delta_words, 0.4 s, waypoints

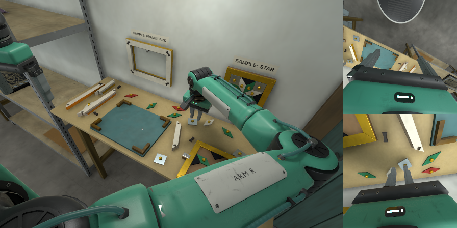R 127 517 546, 6 99 12, -87 0 49, 22. L -354 266 350, 0 100 0, -98 0 20, 110. Camera 1325, 3 68 73, 100 -4 0

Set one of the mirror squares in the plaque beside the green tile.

R left 3 down 22 away 30 tipnear 1 L right 0 tipaway 0
